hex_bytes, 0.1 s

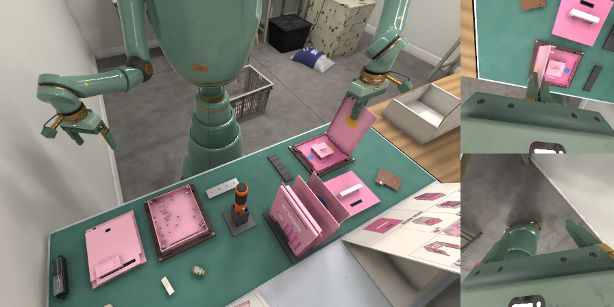R -445 546 469, 0 100 0, -99 0 15, 110. L 413 467 527, 6 99 -12, -90 1 -44, 1. Camera 637, 1 79 62, 100 -1 0

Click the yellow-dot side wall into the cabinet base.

80080080080080080000080080081C800800800FFF
